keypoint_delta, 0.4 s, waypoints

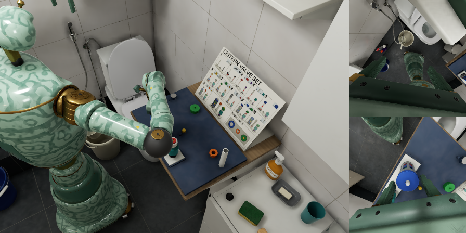R -73 959 749, 0 100 0, 23 0 97, 66. L -528 723 1227, 0 100 0, 87 0 -50, 110. Base. Camera 1115, 1 79 61, 100 -1 0

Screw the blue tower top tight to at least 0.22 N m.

R500500499506499513493500488 L500500500500500500500500500 B500500500
